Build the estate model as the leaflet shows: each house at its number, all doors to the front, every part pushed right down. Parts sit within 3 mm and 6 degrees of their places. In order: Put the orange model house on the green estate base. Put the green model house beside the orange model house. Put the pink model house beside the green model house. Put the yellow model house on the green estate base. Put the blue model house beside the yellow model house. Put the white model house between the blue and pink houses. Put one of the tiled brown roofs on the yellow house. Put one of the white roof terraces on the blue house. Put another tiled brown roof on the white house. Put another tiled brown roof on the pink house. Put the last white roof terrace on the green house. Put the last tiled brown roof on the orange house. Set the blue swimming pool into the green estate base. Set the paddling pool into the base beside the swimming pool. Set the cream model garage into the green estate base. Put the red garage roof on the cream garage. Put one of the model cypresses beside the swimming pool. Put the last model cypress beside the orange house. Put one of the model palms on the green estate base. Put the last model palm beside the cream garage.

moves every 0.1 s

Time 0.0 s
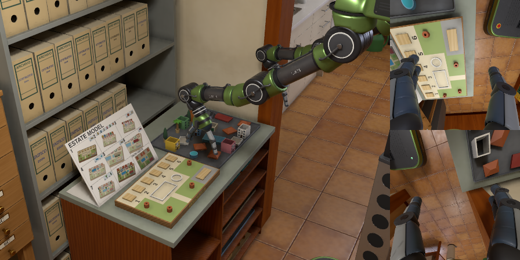C531 R600771779500600500426500568126t500425646i512574647m488574647e644685732 L510773677500600500574500432126t500575645i512426647m488426647e563687640

R502498498t500501500i500499500m500499500 L502498499
R502500498501499500500t500509500i500491500m500491500 L502499499501500501500
R503502496502498500500t500512500i500488500m500488500 L501500499501500502500
R506510492504492499500t500511500i500489500m500489500 L502504499503501505500
R510519485507485498500t500510499i500490499m500490499 L502507500505501510500
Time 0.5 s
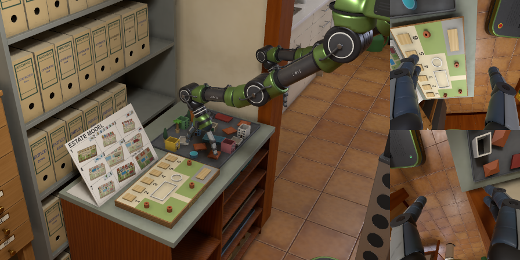C531 R601772778500600502424499565109t500436646i512562647m488562647e645687730 L510773677498600501574502432126t500575645i512426647m488426647e564689639

R515527478510475496500t500511500i500489500m500489500 L507510498508501514500
R521532473512466494500t500511500i500489500m500489500 L514512494510501518500
R524531470513460491500t500512500i500488500m500488500 L525511486512501519500
R527527471512456490500t500511500i500489500m500489500 L536509479512500519500
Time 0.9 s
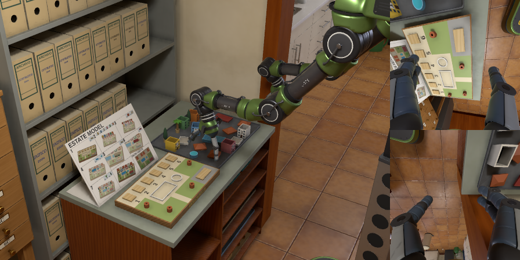C531 R607782771503599515406498535083t500449646i512549647m488549647e652702715 L513778676480597511570523433126t500575645i512426647m488426647e580705628

R526520474510454489500t500507500i500495500m500495500 L547506471512500517500
R524514478508454487500t500502500i500497500m500497500 L557503465510500515500
R519509483505454486500t500506500i500495500m500495500 L565501459509501511500
R514506488502454484500t500515498i500488499m500488499 L569500455508501508500
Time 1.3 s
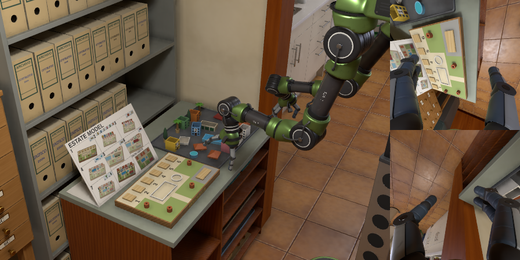C531 R615788763505596527402511482069t500456646i512543647m488543647e664712699 L530779665462590523564543437126t500575645i512426647m488426647e606718608

R508505495499455483500t500504500i500497500m500497500 L572500453506501505500
R501505501496456482500t500496500i500503500m500503500 L573500452505501503500
R492506508492457482500 L574499451504501500500
R485508514489458482500 L574499449503500498500
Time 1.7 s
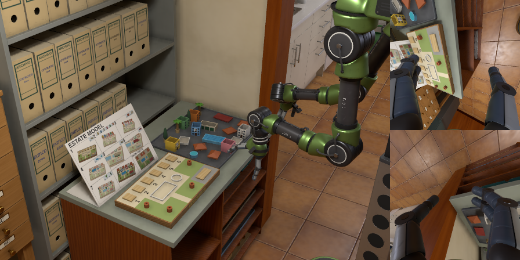C531 R616790763511596527429526435065t500459646i512540647m488540647e668715694 L555779650459586529561550439126t500575645i512426647m488426647e632718587

R477508522486459483500 L573499449501500496500
R471507528484461484500 L572499450500500495500
R469503532484465487500 L567499453499501494500
R471500532484471491500 L558499459499500494500
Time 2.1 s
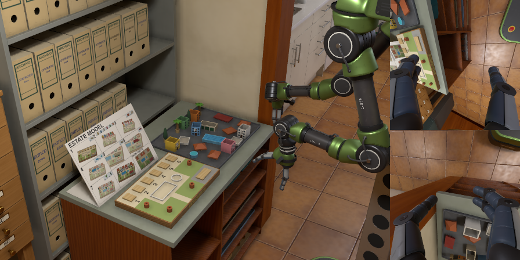C531 R607793771520597517472522407067t500457646i512542647m488542647e657709702 L579779633463588530564548439126t500575645i512426647m488426647e650710568

R479498525488479495500 L544499469499500495500
R486497517492487498500 L528499480499500496500
R494498508 L515500489
hold
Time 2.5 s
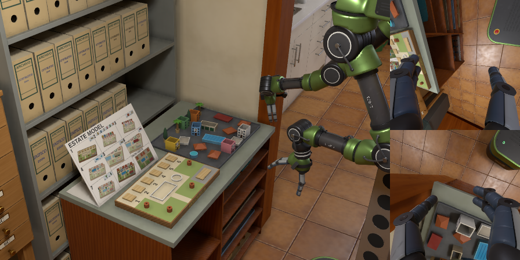C531 R601793778522597510491512401068t500457646i512542647m488542647e650702710 L591778625467590529566544439126t500575645i512426647m488426647e657703559

L503500498
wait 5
R501499499
L501499499
hold
hold
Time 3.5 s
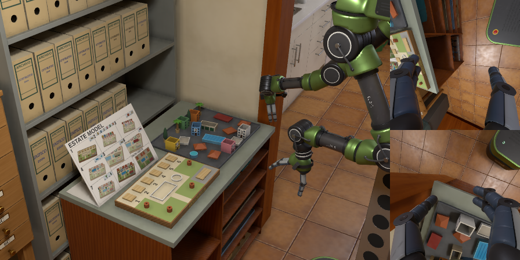C531 R601792778522597509492512401068t500457646i512542647m488542647e650703710 L592778624468590529566543439126t500575645i512426647m488426647e658703559

hold
hold
B501498505
B502494512
R501499500 B504489520
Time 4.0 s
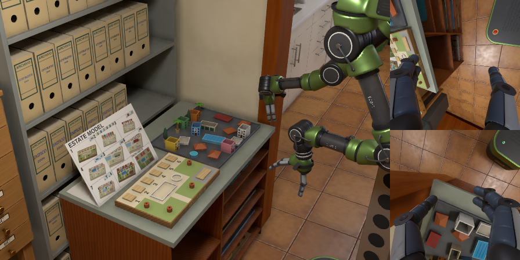C531 R598792778522597510493512401068t500457646i512542647m488542647e649703711 L592778624468590529567543440126t500575645i512426647m488426647e659703560

B506485528
B508482536
B509479543
B511475550
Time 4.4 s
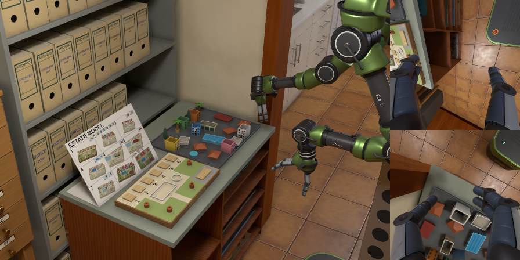C531 R586792778521597512503512401068t500457646i512542647m488542647e643702716 L595778624465590525573543447126t500575645i512426647m488426647e668703566

L501500500 B512472557
B514469563
B515467568
B516464572
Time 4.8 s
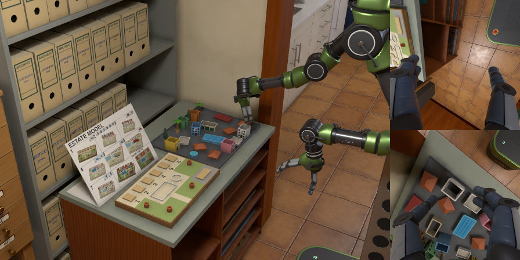C531 R566792774518597515519512403068t500457646i512542647m488542647e631702723 L600779623461590519580543459126t500575645i512426647m488426647e683703580

B517462576
B518461579
B519460582
B519459583
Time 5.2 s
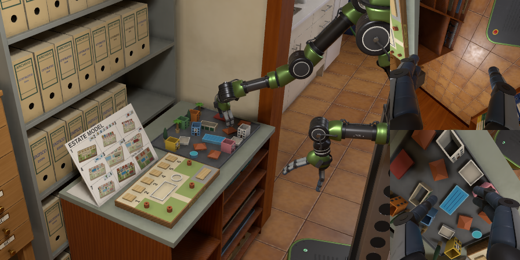C531 R536792761514597519544512411068t500457646i512542647m488542647e614702728 L608778625457590509588543481126t500575645i512426647m488426647e698703602

B519459584
B519459584
B519459583
B518460581
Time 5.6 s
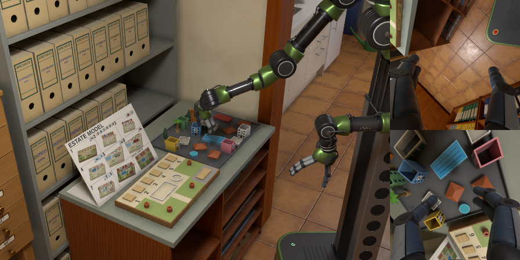C531 R511792742509597522565512424068t500457646i512542647m488542647e594702729 L615779628457590498590543504126t500575645i512426647m488426647e708703628

B518462579
B517463576
B516465571
B515467566
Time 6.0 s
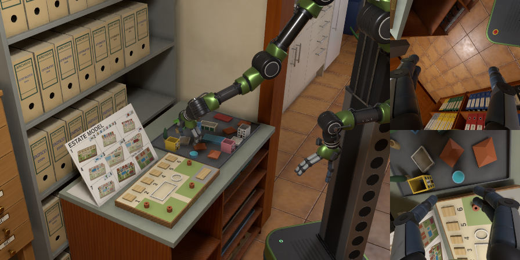C531 R494792720504597524580511441068t500457646i512542647m488542647e577702726 L620779632458590488587543524126t500575645i512426647m488426647e711703653

B514469562
B512472556
B510476549
B509479542
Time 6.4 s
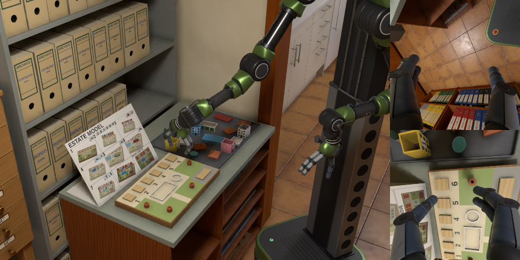C531 R484793701499597524589511455068t500457646i512542647m488542647e566703721 L623778635461590481581543539126t500575645i512426647m488426647e709703672

B507483535
B505487527
B504490519
B502494511
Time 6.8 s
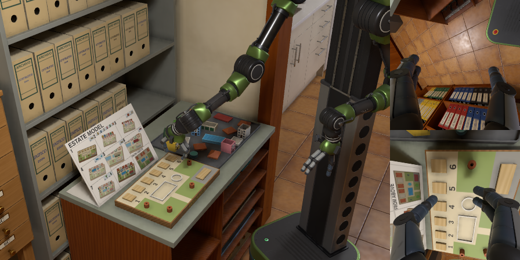C531 R480792690497597524592511463068t500457646i512542647m488542647e560703718 L625779637463590478578543545126t500575645i512426647m488426647e707703681

hold
hold
hold
hold
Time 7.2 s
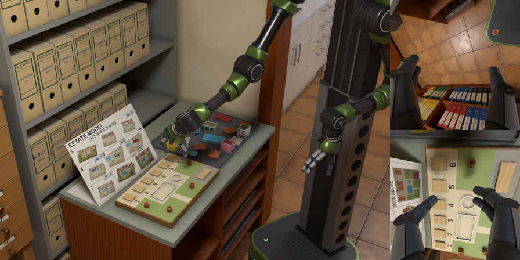C531 R480792689497597524593512464068t500457646i512542647m488542647e560703718 L625779638463590477577543546126t500575645i512426647m488426647e707703682

hold
hold
hold
hold
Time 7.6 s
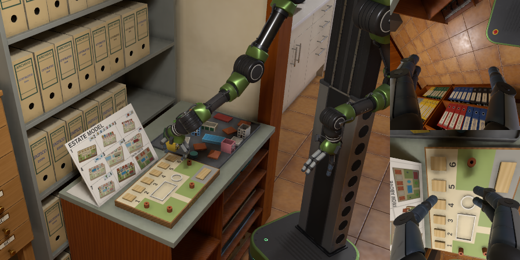C531 R480792689497597524593512464068t500457646i512542647m488542647e560703718 L625779637463590478578543546126t500575645i512426647m488426647e707703682

hold
hold
hold
hold
R502499507
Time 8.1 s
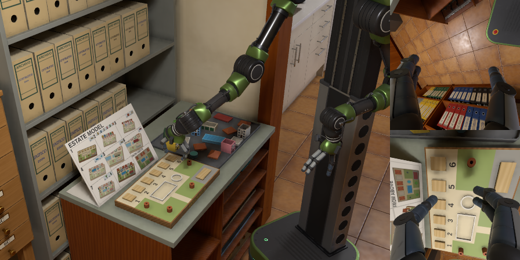C531 R480792689497597524593512464068t500457646i512542647m488542647e560703718 L625779637463590478577543546126t500575645i512426647m488426647e707703682

R503499515
R507500534501500499500
R509500552502500498500
R512500567502500497500
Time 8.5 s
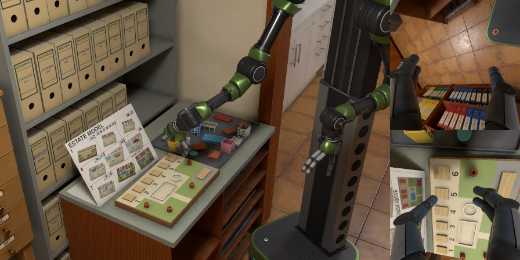C531 R482792699498597525593511464068t500457646i512542647m488542647e565708725 L625779637463590478578543546126t500575645i512426647m488426647e707703682

R513499574502501497500
R514499577502501497500
R514499577502500498500
R514500577503500498500
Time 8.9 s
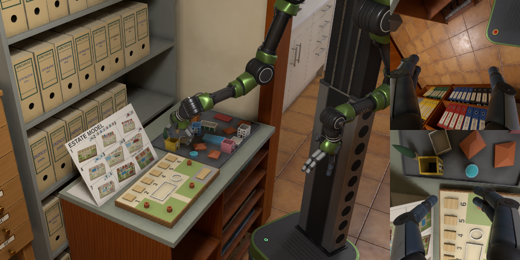C531 R486792724502596526593508464068t500457646i512542647m488542647e576715738 L625778638463590477577543546126t500575645i512426647m488426647e707703682

R514500577
R514499577503500499500
R514499577
R514499577503501500500
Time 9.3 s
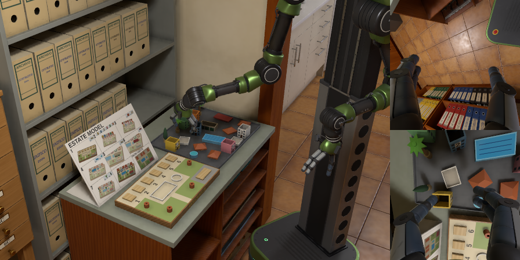C531 R490792750503596528593508464068t500457646i512542647m488542647e585718747 L625779638463590478577543546126t500575645i512426647m488426647e707703682

R514500576503501500500
R514500576504501501500
R514500576504500501500
R514499576505500501500
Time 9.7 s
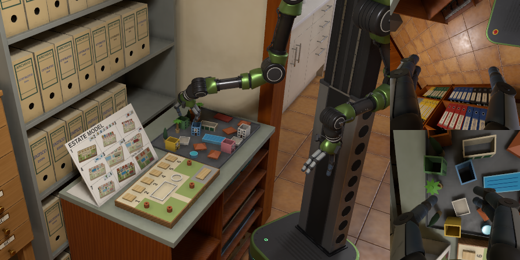C531 R494792777503595531593509463068t500457646i512542647m488542647e592719751 L625778638463590477577543546126t500575645i512426647m488426647e707703682

R514499576505501501500
R514499576505501499500
R513500574505501497500
R511502566505500498500
